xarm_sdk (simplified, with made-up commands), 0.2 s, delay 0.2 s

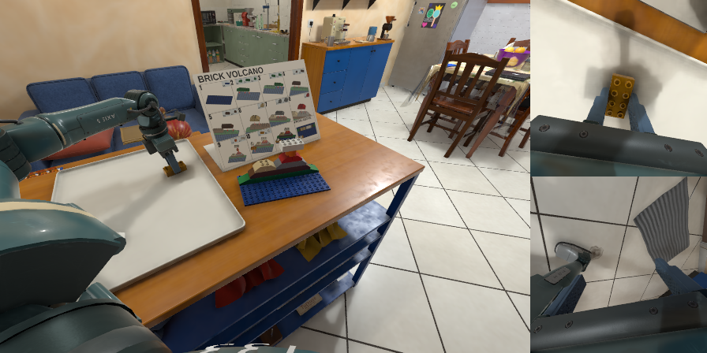R 6 -339 481, -43 0 -90, -69 -64 33, 110. L 442 573 886, 12 -5 -99, -34 -94 0, 30. Base. Head 30 39. Camera 104 43 1291, 67 39 -63, 50 -86 0
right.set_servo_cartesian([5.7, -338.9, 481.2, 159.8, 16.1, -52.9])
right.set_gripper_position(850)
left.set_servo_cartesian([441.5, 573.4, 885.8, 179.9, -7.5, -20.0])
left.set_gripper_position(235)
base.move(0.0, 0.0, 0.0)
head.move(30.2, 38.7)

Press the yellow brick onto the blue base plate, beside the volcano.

left.set_servo_cartesian([439.3, 535.3, 937.7, 180.0, -7.6, -23.0])
left.set_gripper_position(2)
base.move(-0.1, 0.1, 0.0)
